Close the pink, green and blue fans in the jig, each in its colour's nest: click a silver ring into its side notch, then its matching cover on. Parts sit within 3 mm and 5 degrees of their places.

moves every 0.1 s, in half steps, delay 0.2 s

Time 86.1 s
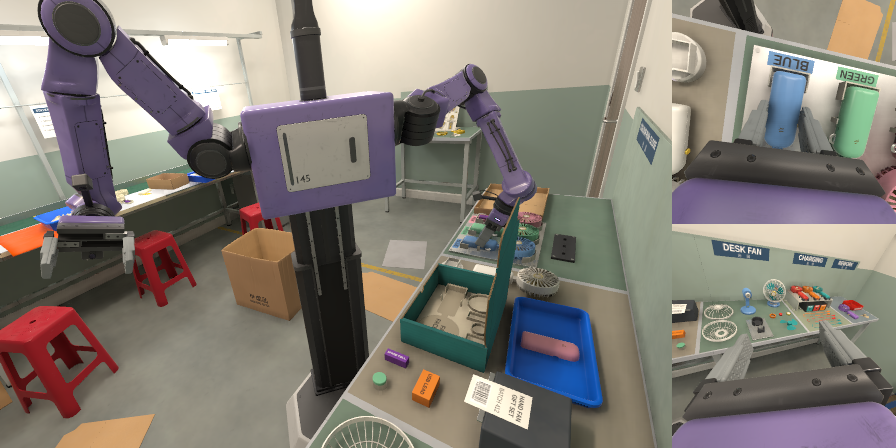C525 R395560359548521415422466448094e400471401 L606638486466591523555500583044e596517510

hold
hold
hold
L500500500500500500512
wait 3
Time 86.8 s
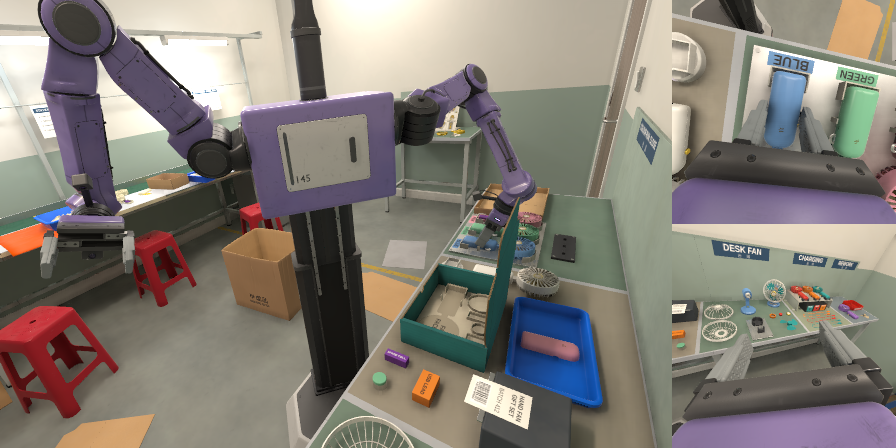C525 R395560359548521415422466448094e400471401 L606638486466591523555500583056e596517510

L500490500
L502466499
L505444488
L521436459500498500500
L533446428
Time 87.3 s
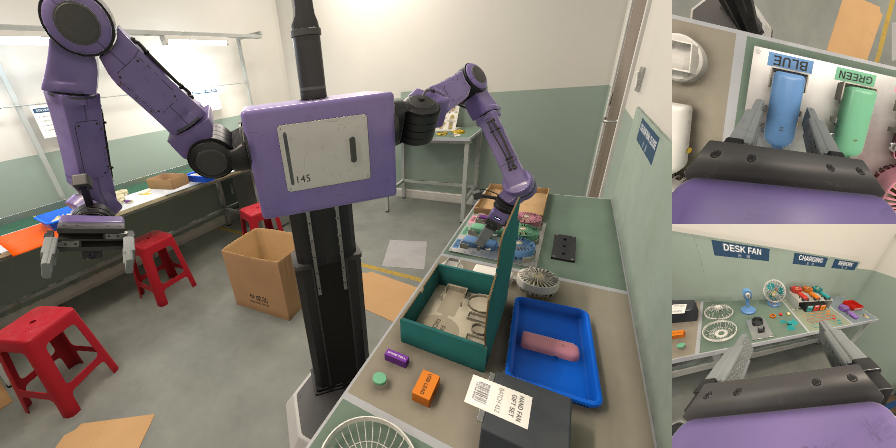C525 R395560359548521415422466448094e400471401 L606634486466591523555500583056e594514511

L549470399500496503500e543516467
L557490384
L561502379500496500500
L559502378500496500500
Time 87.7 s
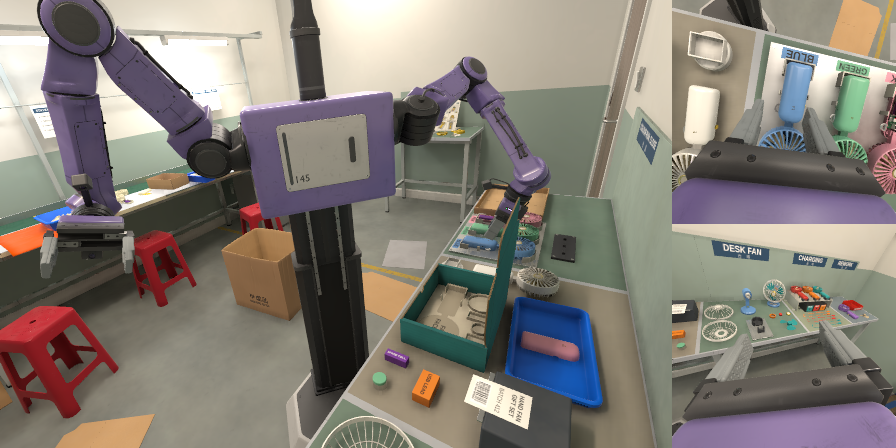C525 R395560359548521415422466448094e400471401 L612626474466591522554500584056e599515506

L554502377
L547502375500496500500
L534504372499496498500
L523504369499496498500
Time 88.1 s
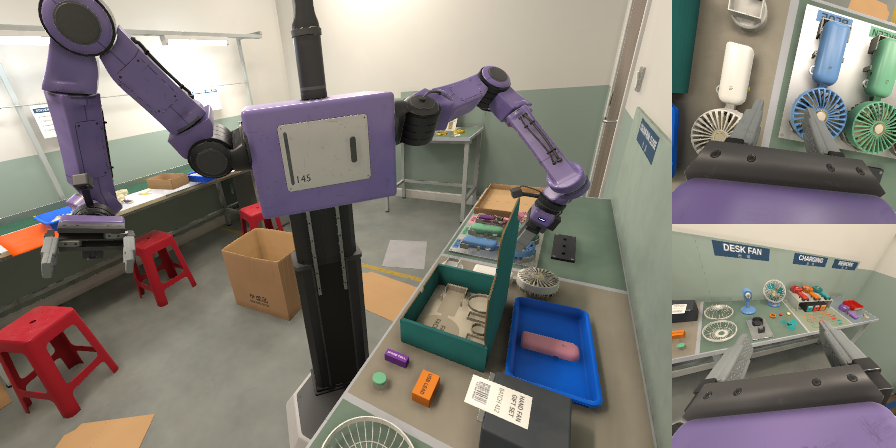C525 R395560359548521415422466448094e400471401 L622626452465591522552500585056e610523494

L508504369
L493502367
L476502371
L462502373
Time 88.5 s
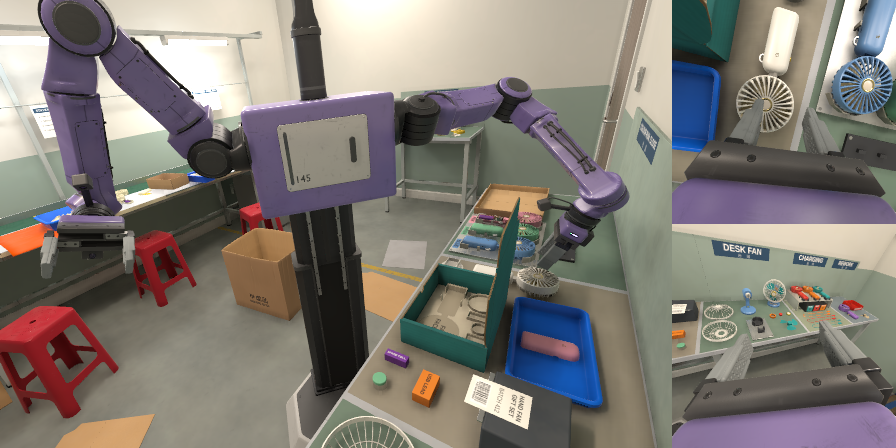C525 R395560359548521415422466448094e400471401 L625627429465591521551500586056e617530479

L448502379
L438502382
L432502385
L428502388
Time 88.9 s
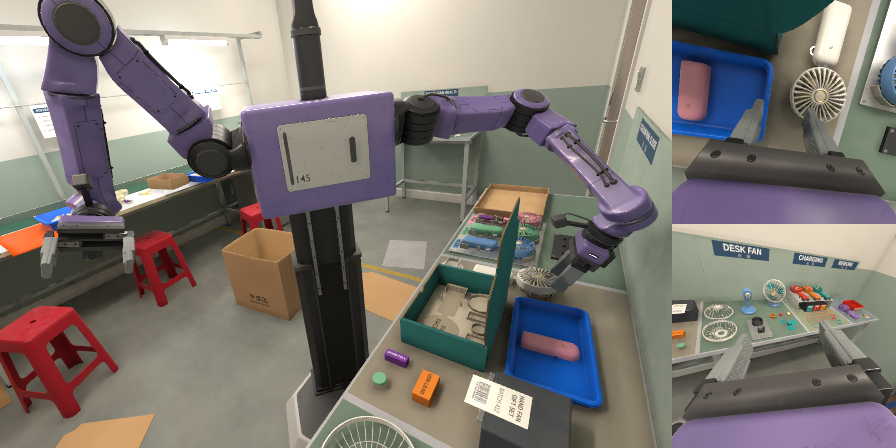C525 R395560359548521415422466448094e400471401 L618627408465591521551500586056e619537465

L430502391
L436504402e491530421
L449508420
L462510445
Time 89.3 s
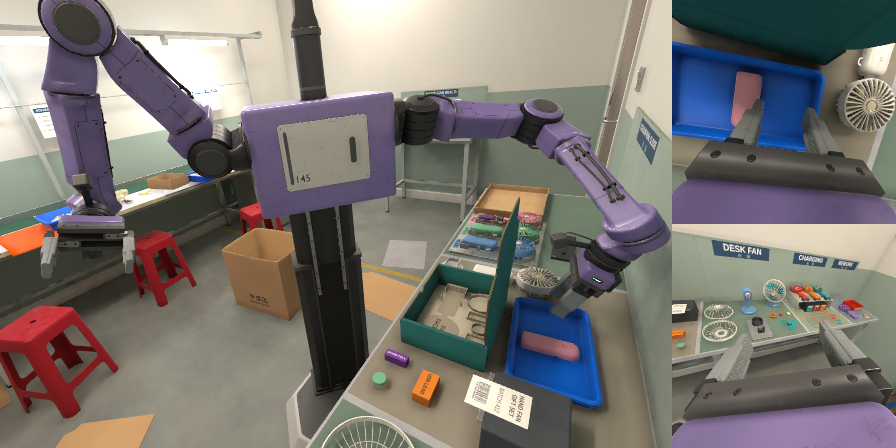C525 R395560359548521415422466448094e400471401 L605628388465591521551500586056e619541450

L481506471
hold
L500500500
hold
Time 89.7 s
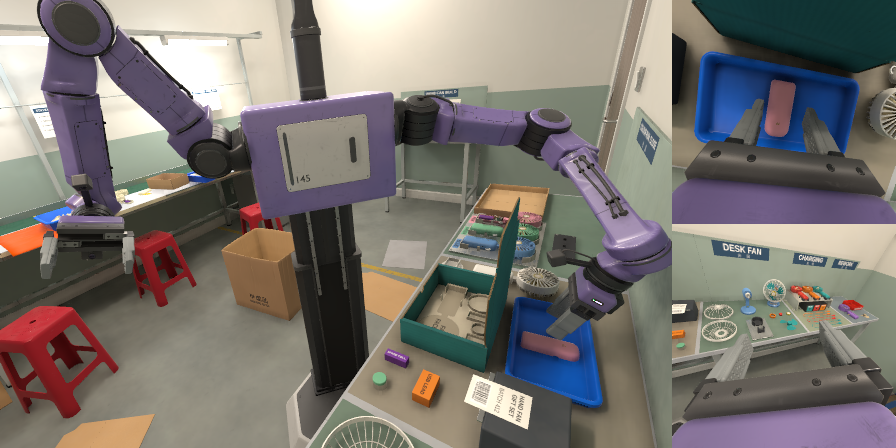C525 R395560359548522415422466448094e400471401 L599629379465591521551500586056e617544444

hold
L502522499
L503542497
L503558497500498500500
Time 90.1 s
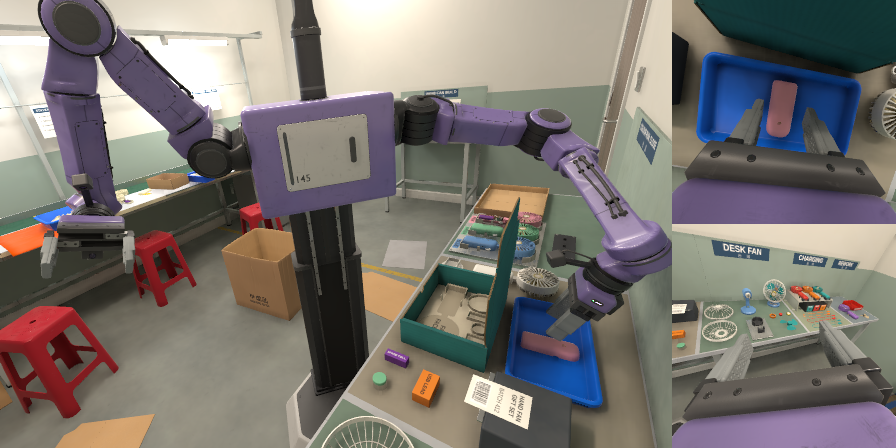C525 R395560359548521415422466448094e400471401 L599629379465591520551500586056e617544444

L503558497
L503550500
L500536500
L501520502
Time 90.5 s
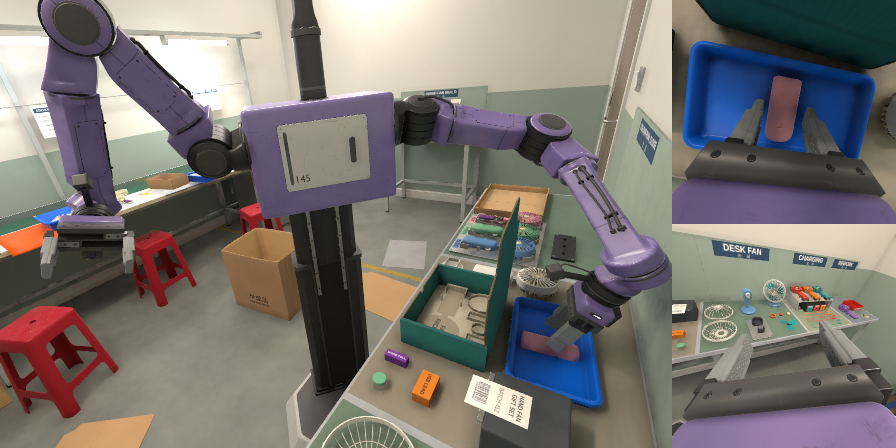C525 R395560359548521415422466448094e400471401 L599639379464591520550500587056e615548440

L500508500
hold
hold
L500500500500500500460
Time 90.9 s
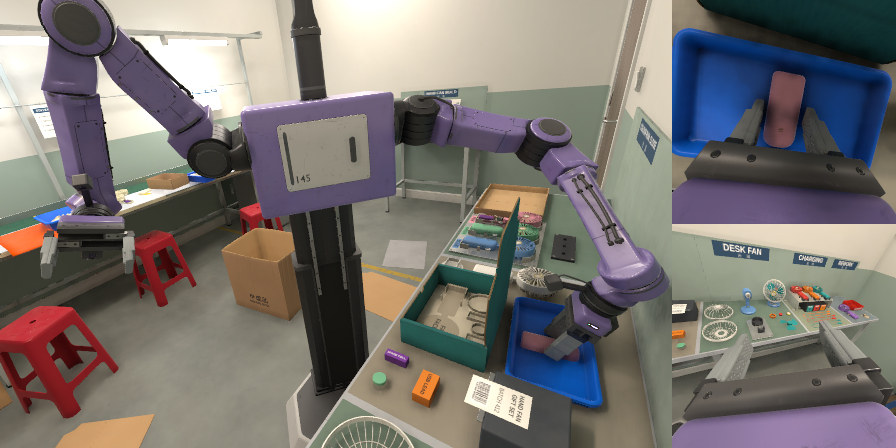C525 R395560359548521415422466448094e400471401 L600642379465591520550500587056e615549439

L500500500500500500460
L500500500500500500490
L500500500500500500490
L500496500500500500490
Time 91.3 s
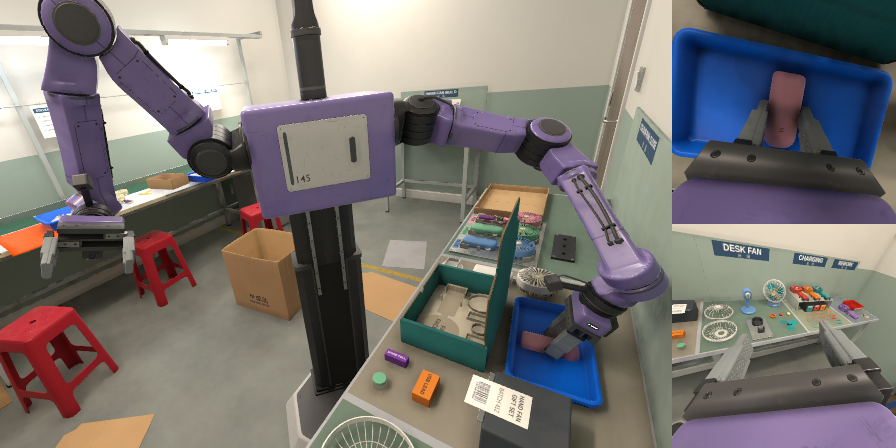C525 R395560359548521415422466448094e400471401 L599642379465591520550500587044e615549439

L500474500
L501446502
L506416508e514472535
L512402521
L529422551
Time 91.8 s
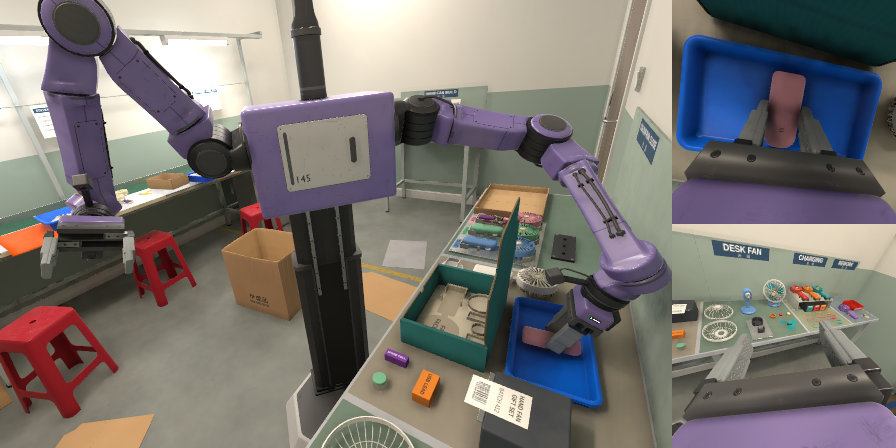C525 R395560359548521415422466448094e400471401 L600635379465592520550500587044e617545442

L549452581
L563482604
L568494610
L568500613
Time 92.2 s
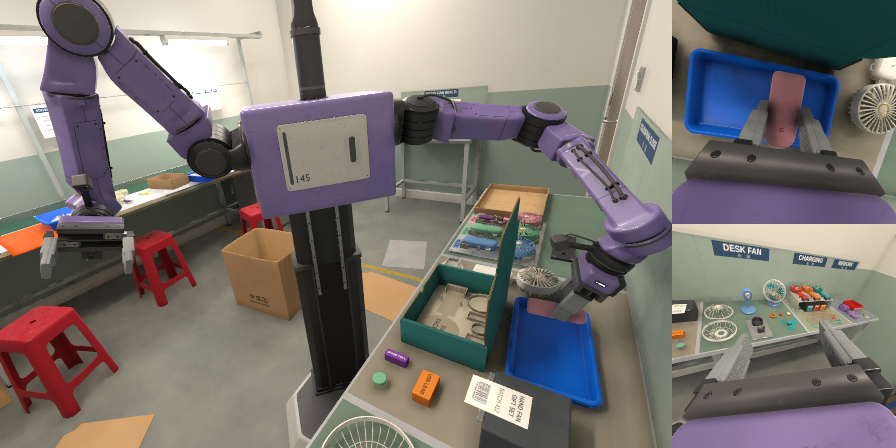C525 R395560359548521415422466448094e400471401 L607624390465592520550500587044e619539456

L567500611
L564500614
L559500615
L553500617
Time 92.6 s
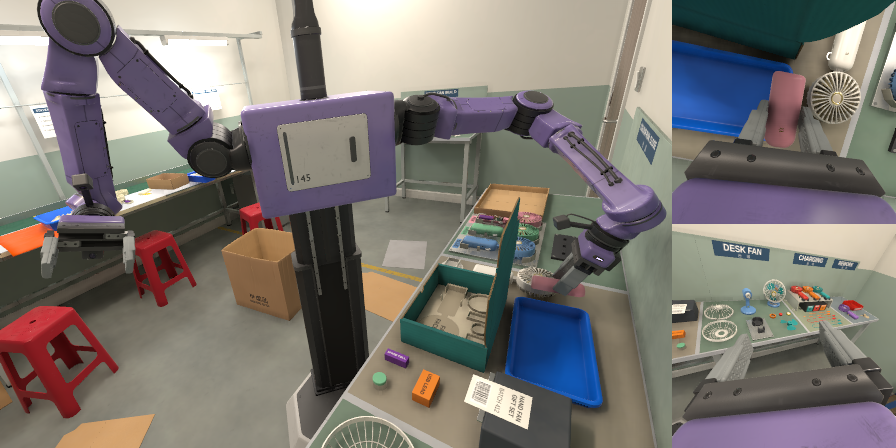C525 R395560359548521415422466448094e400471401 L619624410465591520550500587044e619534470

L547500619
L540500623
L534500625502502499500
L528500627
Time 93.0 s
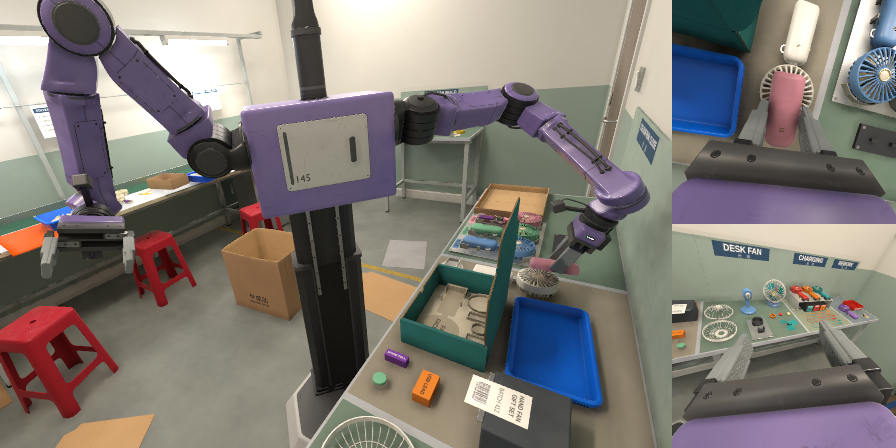C525 R395560359548521415422466448094e400471401 L628624430465591520550500587044e616529483

L521500628500504500500e468464558
L514500629e467466554
L508500629501504502500e462470555
L504500630
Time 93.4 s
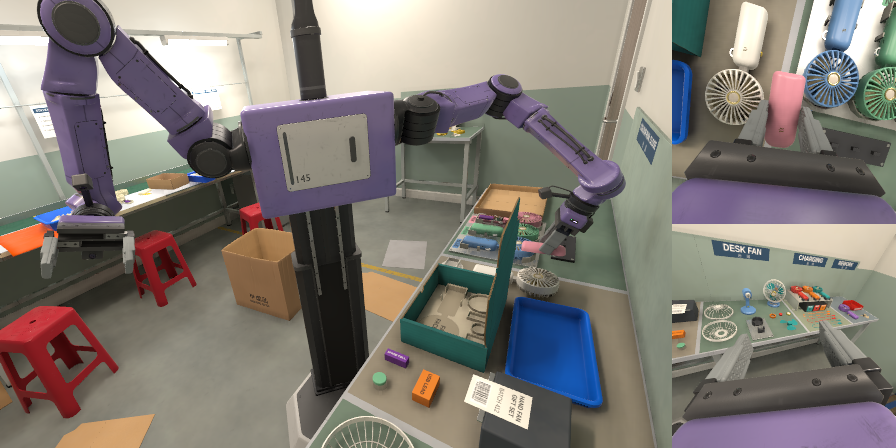C525 R395560359548521415422466448094e400471401 L633624452465592520551500586044e610524494

L502500631
L501500629500502500500
L501498629502504499500
L501498629
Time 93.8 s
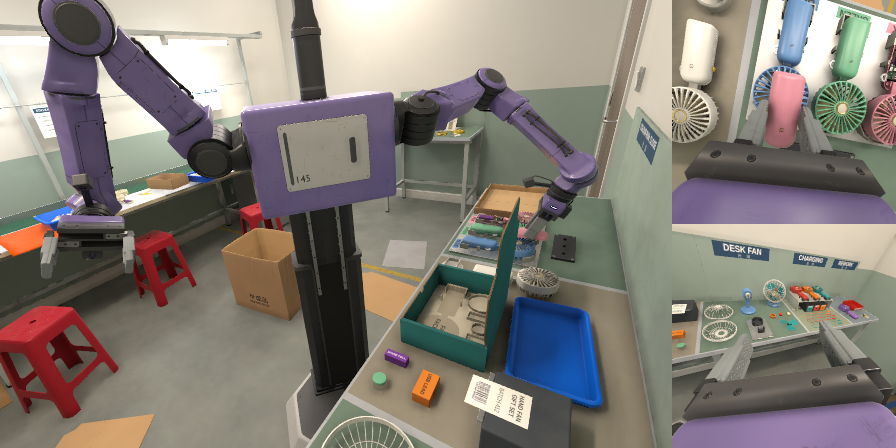C525 R395560359548521415422466448094e400471401 L634624475465591521552500585044e603520503

L502498631
L502500631500502500500e461502538
L502500631500504500500e460504536
L501500629e463510534
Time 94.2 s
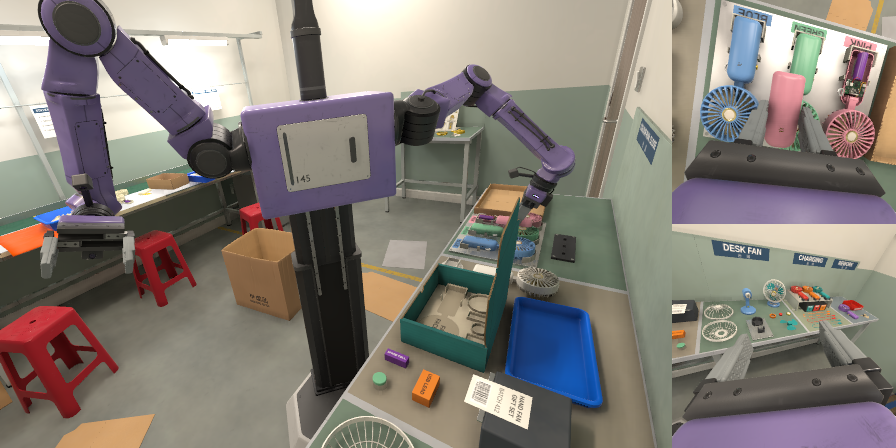C525 R395560359548521415422466448094e400471401 L635624498466591522554500584044e596518510

L501502629e468510527
L500508622500502500500e475522523
L501520611e481530518
L501536580e496538508
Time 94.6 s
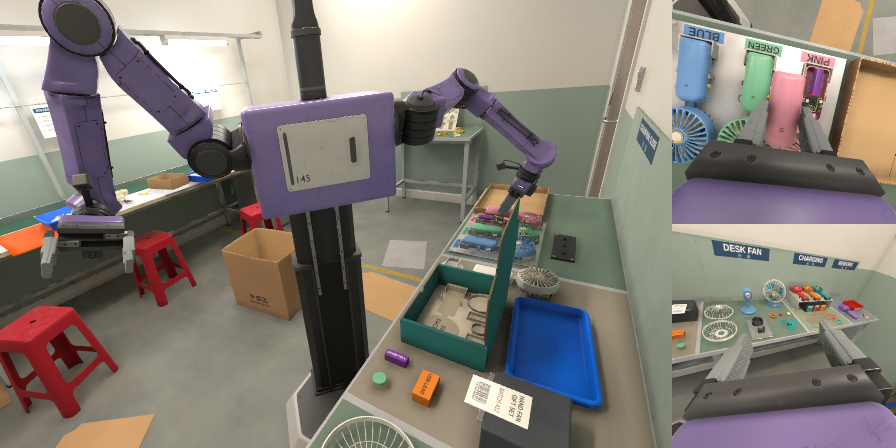C525 R395560359548521415422466448094e400471401 L636625520466591522555501583044e591520516

L502546546502502499500e504538502
L503538516
hold
hold
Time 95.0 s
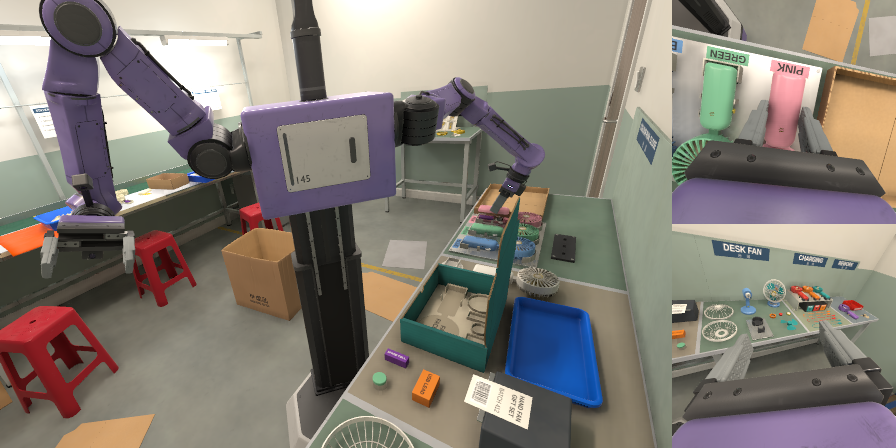C525 R395560359548521415422466448094e400471401 L636631531466591522556501583044e591527517

hold
hold
L500512500
L501526502
